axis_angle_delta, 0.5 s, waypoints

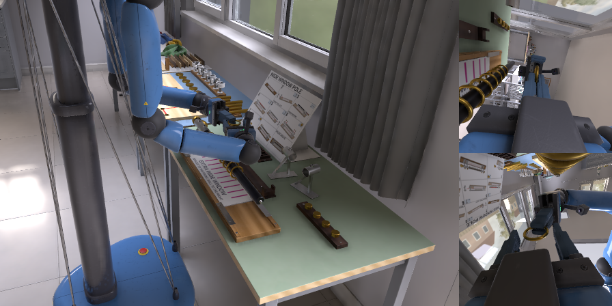R 410 -74 215, 21 98 0, -98 21 0, 64. L 409 -41 215, 21 -98 0, 0 0 100, 6. Base. Camera -132 -1263 781, 36 81 -46, 92 -38 4

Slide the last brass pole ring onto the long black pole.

right position: 0.3 1.1 0.0; rotation: -0.31 0.18 -0.94 0.1; gripper: 4.5
left position: 0.0 0.0 0.0; gripper: 0.0
base: 0.0 0.0 0.0
